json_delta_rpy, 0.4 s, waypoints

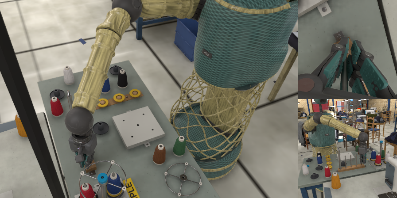R 934 106 65, 0 0 -100, 57 -82 0, 8. Base. Camera 1146 662 980, -47 -52 -71, -78 62 6

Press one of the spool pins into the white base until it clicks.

{"arm": {"position": {"x": -1.0, "y": 0.6, "z": 19.6}, "rotation": {"roll": 0.2, "pitch": 0.0, "yaw": 0.0}, "grip": 0.00}, "base": {"forward": 0.1, "left": 0.0, "turn_left": 0.0}}
